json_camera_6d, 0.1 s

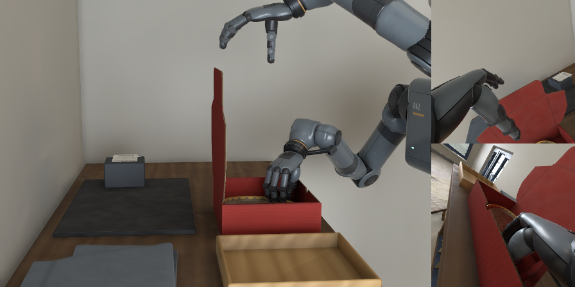R 174 148 1612, -15 99 -4, -56 -12 -82, 7, tips 15 32 124, 24 54 124, 6 56 122, -13 54 119. L 76 -221 1462, -33 88 35, 94 31 11, 96, tips 17 13 122, 29 -106 123, 6 -107 125, -18 -107 121. Base. Camera 454, 0 -99 -17
{"right": {"position": [0.174, 0.148, 1.612], "rotation": [0.814, 0.101, -0.572, -0.560, -0.122, -0.819], "gripper": 0.007, "thumb": [0.015, 0.032, 0.124], "index": [0.024, 0.054, 0.124], "middle": [0.006, 0.056, 0.122], "ring": [-0.013, 0.054, 0.119]}, "left": {"position": [0.076, -0.221, 1.462], "rotation": [0.017, -0.370, 0.929, 0.944, 0.312, 0.107], "gripper": 0.096, "thumb": [0.017, 0.013, 0.122], "index": [0.029, -0.106, 0.123], "middle": [0.006, -0.107, 0.125], "ring": [-0.018, -0.107, 0.121]}, "base": [0.000, 0.000, 0.000]}

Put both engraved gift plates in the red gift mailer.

{"right": {"position": [0.174, 0.150, 1.612], "rotation": [0.816, 0.100, -0.569, -0.559, -0.112, -0.821], "gripper": 0.009, "thumb": [0.015, 0.032, 0.123], "index": [0.024, 0.057, 0.124], "middle": [0.006, 0.059, 0.123], "ring": [-0.013, 0.057, 0.119]}, "left": {"position": [0.080, -0.212, 1.468], "rotation": [0.110, -0.424, 0.899, 0.892, 0.441, 0.099], "gripper": 0.096, "thumb": [0.017, 0.013, 0.122], "index": [0.029, -0.106, 0.123], "middle": [0.006, -0.107, 0.125], "ring": [-0.018, -0.107, 0.121]}, "base": [0.000, 0.000, 0.000]}
